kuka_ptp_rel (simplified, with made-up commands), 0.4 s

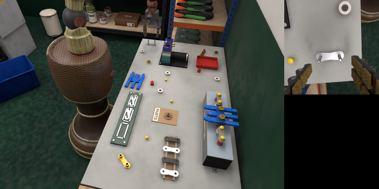R joints -44 15 36 93 -1 36 -39, 418 376 888, 0 -1 -100, -99 10 0, 78. Torso joints 222. Base. Camera 562 -969 1623, -11 69 -72, 99 16 0

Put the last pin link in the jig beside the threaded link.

PTP_REL {A1 -0.46, A2 0.72, A3 -0.27, A4 -0.87, A5 0.05, A6 0.49, A7 -0.46}
